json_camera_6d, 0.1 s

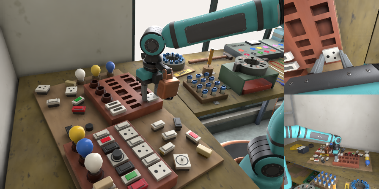R 33 4 891, -3 83 56, 84 -29 46, 47. Base. Camera 568, 3 -83 -56
{"arm": {"position": [0.033, 0.004, 0.891], "rotation": [-0.543, -0.484, 0.686, 0.839, -0.285, 0.463], "gripper": 0.047}, "base": [0.000, 0.000, 0.000]}

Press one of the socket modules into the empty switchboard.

{"arm": {"position": [0.033, 0.003, 0.890], "rotation": [-0.543, -0.481, 0.688, 0.839, -0.285, 0.463], "gripper": 0.036}, "base": [0.000, 0.000, 0.000]}
